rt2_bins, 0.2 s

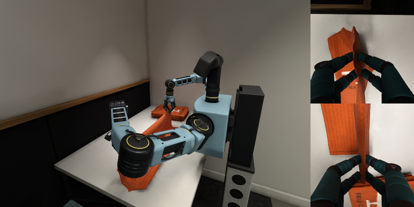R 410 -308 161, 1 0 -100, 100 0 1, 0, tips 19 -6 131, 19 10 131, -19 8 130, -19 -8 130. L 408 291 160, 1 0 -100, 100 1 1, 1, tips 18 -2 128, 19 -19 129, -19 -11 128, -19 6 127. Base. Camera -46 777 606, 45 -84 -31, -88 -47 -3

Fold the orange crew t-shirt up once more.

0 111 128 143 128 128 128 255 128 128 128 128 128 128 128 128 128 128 128 128 111 128 143 128 128 128 255 128 128 128 128 128 128 128 128 128 128 128 128 128 128 128
